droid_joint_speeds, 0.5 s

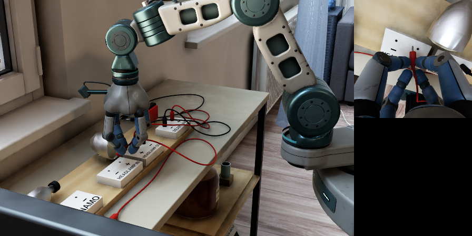R joints -14 19 23 91 0 66 133, 631 5 90, 0 0 -100, -74 -67 0, 15, tips 0 -19 157, 19 0 158, 0 15 155, -15 0 155. Torso joints 436. Base. Camera 517 1042 576, 0 -93 -37, -100 0 0

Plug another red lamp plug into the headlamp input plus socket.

[0.09, -0.09, 0.26, -0.36, 0.04, 0.40, -0.04, 0.93, 0.000, 0.000, 0.000, 0.000, 0.000, 0.000, 0.000, 0.000, 0.000, 0.000, 0.000, 0.000, 0.000, 0.000, 0.000, 0.000]
